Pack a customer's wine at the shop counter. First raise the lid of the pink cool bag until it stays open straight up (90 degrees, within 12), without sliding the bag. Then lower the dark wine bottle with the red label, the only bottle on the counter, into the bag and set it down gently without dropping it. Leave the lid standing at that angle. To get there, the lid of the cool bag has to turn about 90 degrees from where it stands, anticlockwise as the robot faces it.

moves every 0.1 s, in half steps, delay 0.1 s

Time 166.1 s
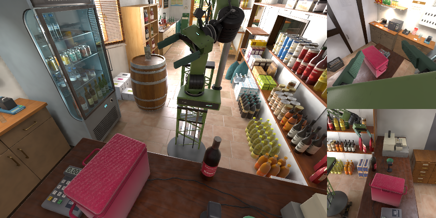C537 R499541376413529461453470583104e562473504

hold
B496500496
B484500485
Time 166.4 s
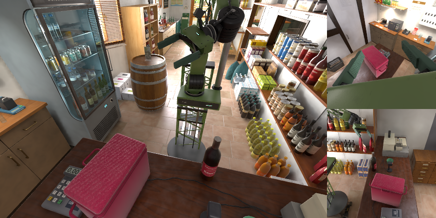C537 R499541376412529462453470583104e562473505

B469500470
B456499457
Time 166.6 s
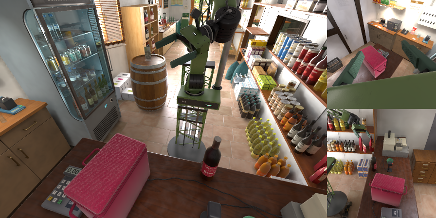C537 R494541384411529465457470585104e562473510

B448497448
B445495445
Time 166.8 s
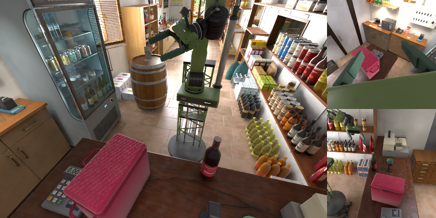C537 R484541401409529472463470588104e561473522

B448493448
B456493456
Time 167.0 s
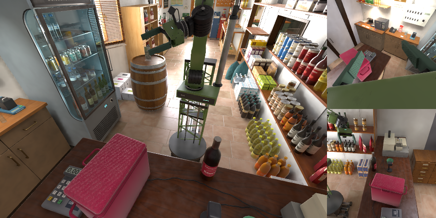C537 R474541421407529479470470591104e561473534

B468494467
B483495481
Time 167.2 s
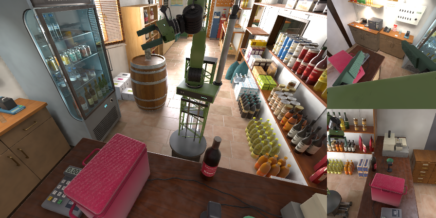C537 R468541434406529484475470592104e561473543

hold
hold
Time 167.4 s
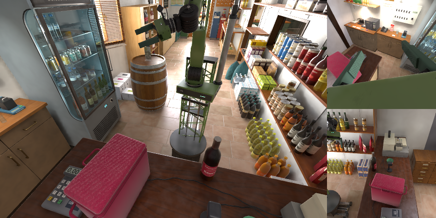C537 R466541437406529485476470592104e561473545

hold
hold
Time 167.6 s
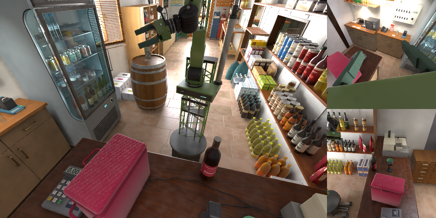C537 R467541436406529485476470592104e560473544

hold
hold
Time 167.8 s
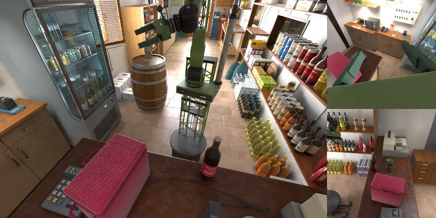C537 R467541436406529485476470592104e560473544

R487520484499498497494
R470540466498494492483
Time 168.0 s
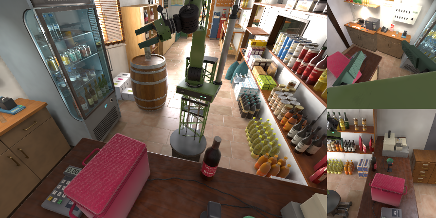C537 R466542435406530485476471592102e560473542

R453564445496488485500
R445578432493484481485
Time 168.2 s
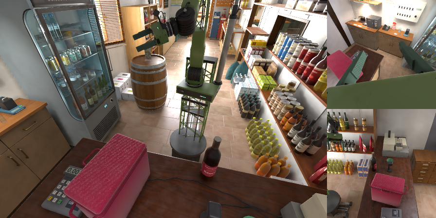C537 R461549429408535481471473592087e557474537

R438584427489480476500
R437586422486476471484
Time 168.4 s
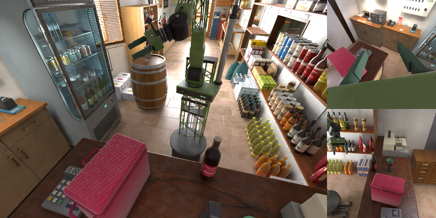C537 R455558421413541474463479590076e552476530

R438584423481474468500
R441582422480474465484
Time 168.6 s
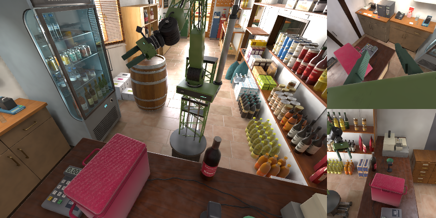C537 R448567413421549463453489587064e545478525

R441584420478472464500
R442582421477472463484
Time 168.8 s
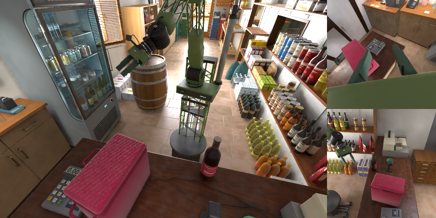C537 R442575404432556452444502583053e538481519

R445580425476472460500
R448578422475470459485
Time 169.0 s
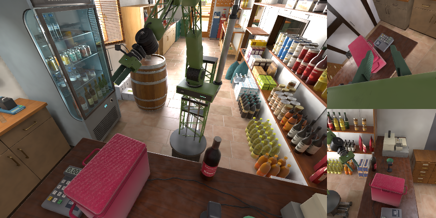C537 R437584396445560442438517576041e529485513

R448578422475470459500
R448576422476470460492
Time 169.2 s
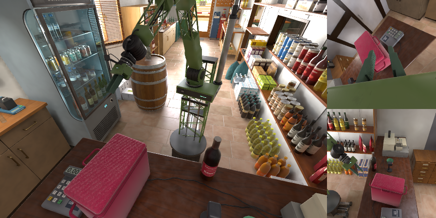C537 R432593388461562432434533567031e518491507

R451576426478470461500
R454578428479472462500
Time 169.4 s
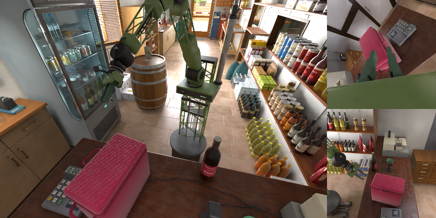C537 R427601380478561424433547557026e506499500

R459578432480474465500
R462576434482474469500
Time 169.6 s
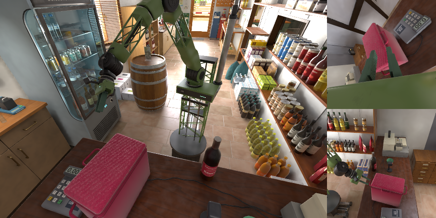C537 R422609373493558419435559548026e494509493

R465576438482476473500
R468580440485478476500
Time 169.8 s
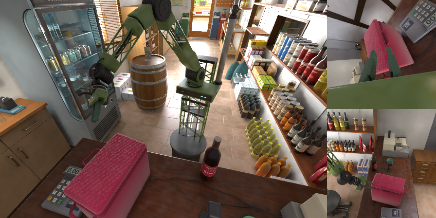C537 R419617366506553415438568539026e483519486

R476570450488482482500
R484552466492488487500
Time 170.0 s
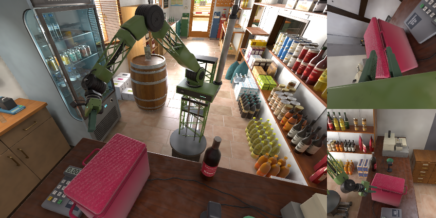C537 R416626360516549414441574532026e475530481

R495526482
R498508492498498499500
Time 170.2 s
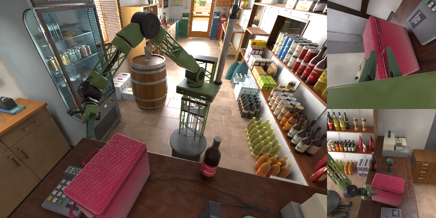C537 R415629358519547414442576529026e472534478

R501500498
hold
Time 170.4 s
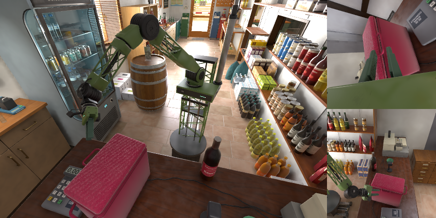C537 R415629358519547414442576529026e472535478

hold
R503506488
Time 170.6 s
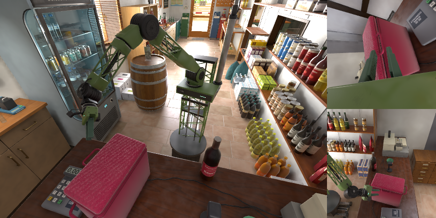C537 R415629358519547414442576529026e472534478

R506516470500500500496
R509526453
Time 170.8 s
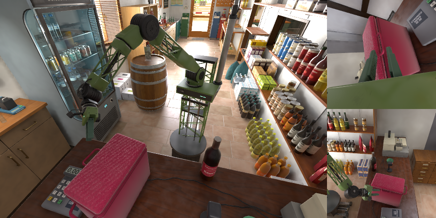C537 R416630355519547414442576528026e472536476

R511530445
R512530446
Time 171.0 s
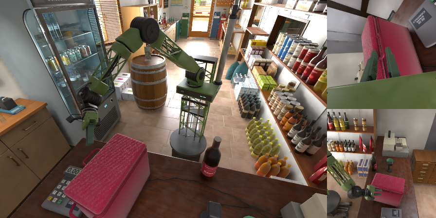C537 R417634349520547414442576529022e472540472

R511528447
R509524458
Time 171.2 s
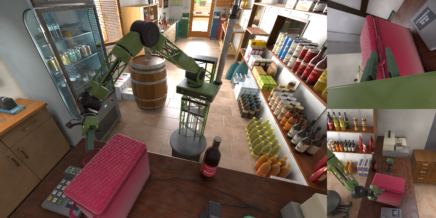C537 R418637344520547414442576529022e472544468

R506516470498500499500
R503508485
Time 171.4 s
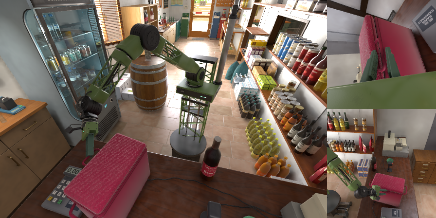C537 R419639340520547414442577528022e472546466

R502502494500500500500
hold
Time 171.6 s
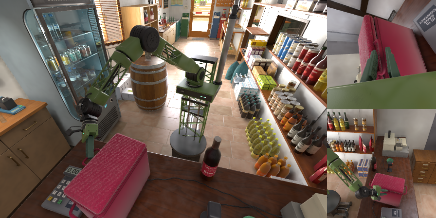C537 R419639339520547414442577528022e472547465

R500500500500500500491
hold
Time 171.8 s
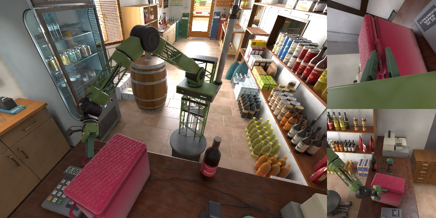C537 R419639339520547414442577528020e472547465

hold
hold
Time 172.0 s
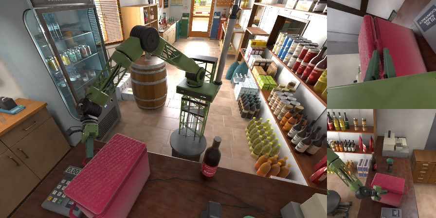C537 R419639339520547414442577528013e472547465

R500498500
R501486498
R504468498501500503500
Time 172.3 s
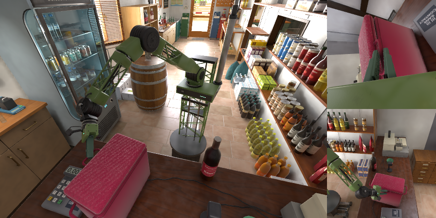C537 R419639339520547414442577528013e473546465

R509446497502500504500
R516428494502500504500
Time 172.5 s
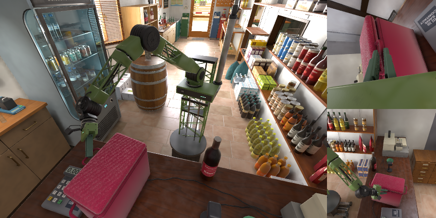C537 R420635339519547414441576528013e475543466

R525418488502500504500
R533414483503500507500
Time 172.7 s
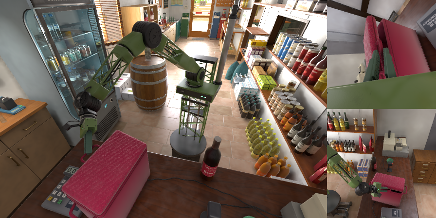C537 R421626338519548414440575529013e478538468

R542420480503500507500
R549422477504500505500
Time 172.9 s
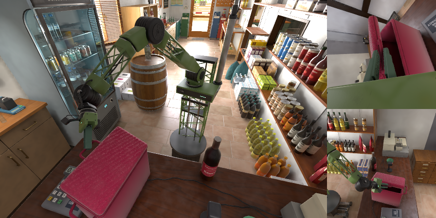C537 R425617336517549415438573530013e483533469

R555430475502500504500
R560436471501500506500
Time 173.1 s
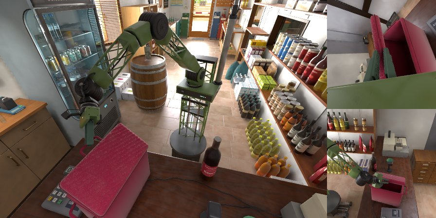C537 R431609334517551416437572531013e488529469

R568444466503500507500
R572452464504500505500
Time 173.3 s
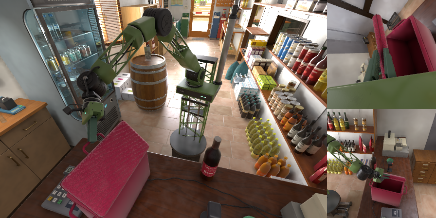C537 R438603331516551416436570531013e494525469

R576460462504498505500
R579470461503498507500
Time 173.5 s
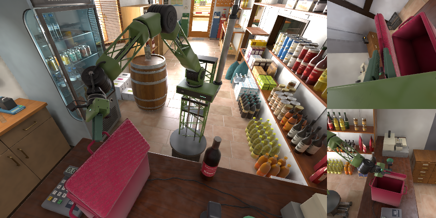C537 R446598327515553416434568532013e500523468

R578480463501500506500
R574488465502500504500
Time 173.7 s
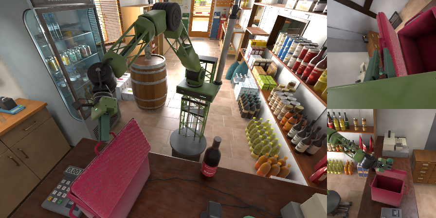C537 R454595323514554417432566532013e505521467

R560494471502500504500
R543498478501500503509
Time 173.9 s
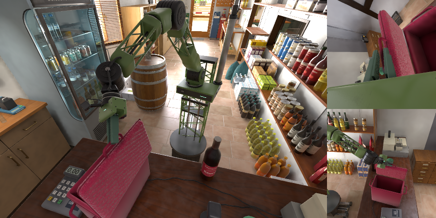C537 R462594320513555418432565533013e509520466

R525500488
hold
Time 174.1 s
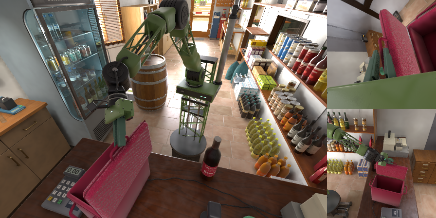C537 R466594318512555418431565533017e511520465

hold
hold
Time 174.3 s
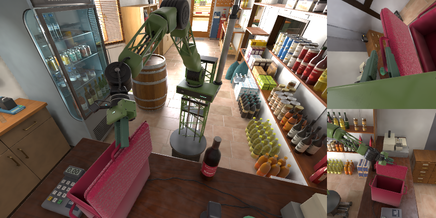C537 R466594318512555417431565533022e511520465

R499494512
R496484528
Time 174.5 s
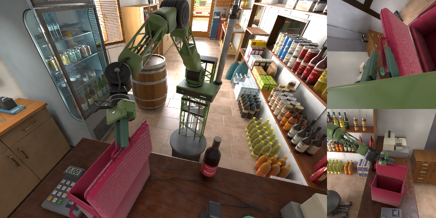C537 R466594318513555417431565533022e511519465

R491470549
R488462562
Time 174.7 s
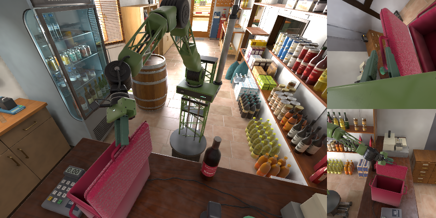C537 R466592321513555417431565533022e511516469

R489466555
R493474543
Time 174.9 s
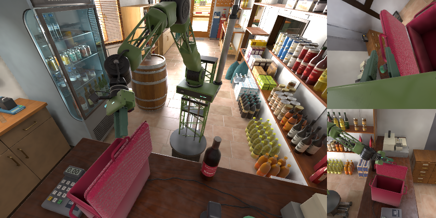C537 R464587328512555417431565533022e512512474

R496488524
hold
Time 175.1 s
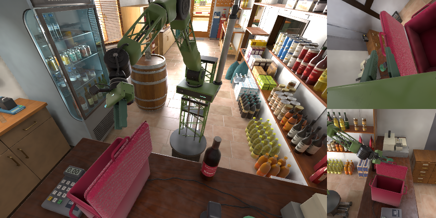C537 R464585332512555417431565533022e512510477

hold
hold
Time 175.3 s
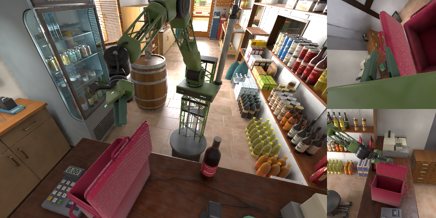C537 R463585333512555417431565533022e512510477

hold
hold
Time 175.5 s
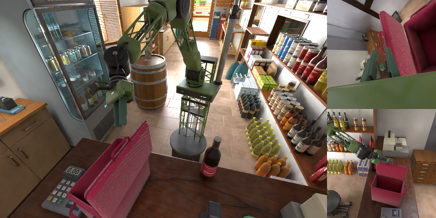C537 R463585332513555417431565533022e512510477

R524492511499496504505
R552486523499490509514
